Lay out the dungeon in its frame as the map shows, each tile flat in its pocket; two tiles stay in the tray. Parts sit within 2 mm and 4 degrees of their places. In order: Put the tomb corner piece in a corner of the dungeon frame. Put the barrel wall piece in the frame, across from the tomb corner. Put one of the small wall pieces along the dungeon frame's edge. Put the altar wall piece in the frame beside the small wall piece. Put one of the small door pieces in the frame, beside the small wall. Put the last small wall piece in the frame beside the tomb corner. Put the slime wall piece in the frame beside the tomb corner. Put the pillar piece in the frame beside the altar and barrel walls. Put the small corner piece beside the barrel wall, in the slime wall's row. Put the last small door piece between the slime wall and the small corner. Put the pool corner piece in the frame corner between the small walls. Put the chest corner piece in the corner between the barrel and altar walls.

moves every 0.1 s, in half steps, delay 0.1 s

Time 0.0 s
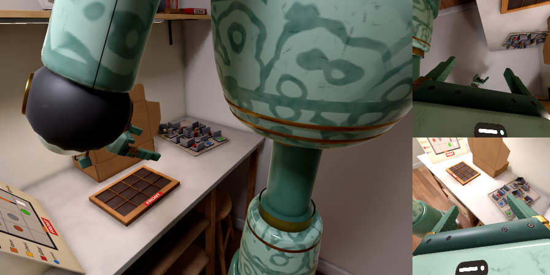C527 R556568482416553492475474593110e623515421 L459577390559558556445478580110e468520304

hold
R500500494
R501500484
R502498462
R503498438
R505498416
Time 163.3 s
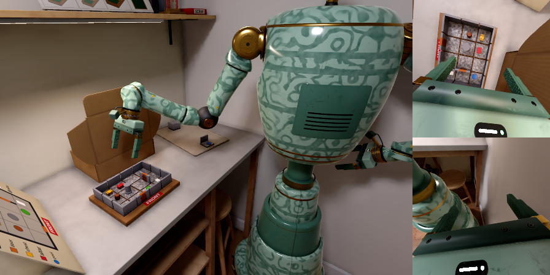C527 R648637462446554565563474573110e684555377 L424611439477593471420498559110e502589467

L508498506
hold
hold
hold
hold
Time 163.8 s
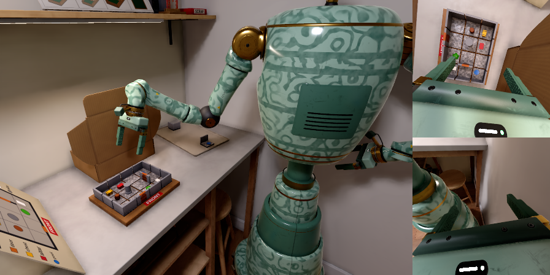C527 R648637462446554565563474573110e684555377 L427610441478593471420499559110e504589470

hold
hold
hold
hold
hold
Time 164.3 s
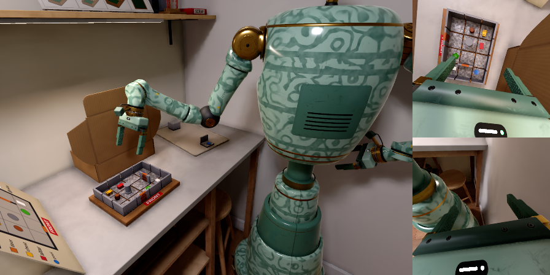C527 R648637462446554565563474573110e684555377 L427610441478593471420499559110e504589470

done
